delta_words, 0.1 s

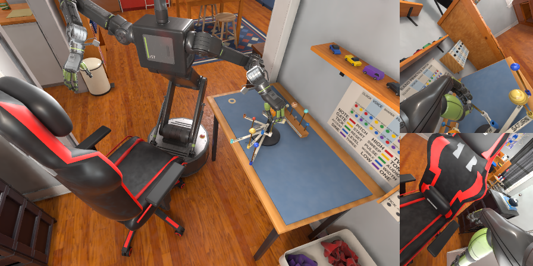R -576 615 900, 0 100 0, -30 0 -95, 96, tips 15 -12 123, 21 106 124, 4 106 125, -13 107 122, -28 104 102. L 336 699 712, 18 96 -20, -63 27 73, 4, tips 15 -37 124, 24 -57 125, 6 -55 125, -10 -42 59, -22 -40 53. Base. Camera 1604, 0 74 67, 100 1 0

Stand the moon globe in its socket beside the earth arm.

R right 0t500500500 L right 2 down 4 near 1 close 4t500495498i499502499m500502499r500500500l501500499 B500500500
